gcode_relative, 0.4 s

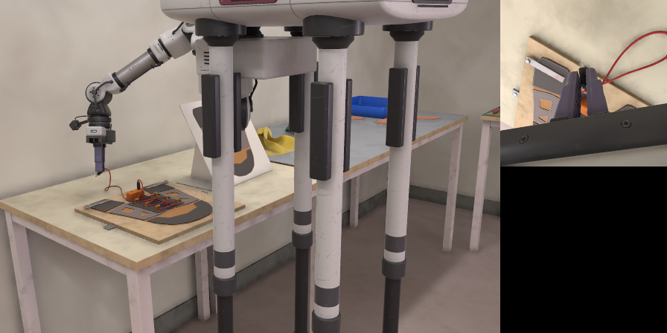R 694 80 96, -17 22 -96, 61 -74 -28, 9. Base. Camera -620 930 516, 62 -73 -27, -77 -64 -2

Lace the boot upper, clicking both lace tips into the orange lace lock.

G91 G1 X-36.4 Y-9.2 Z-0.9 A-9.3 B9.5 C-9.5 S0.0
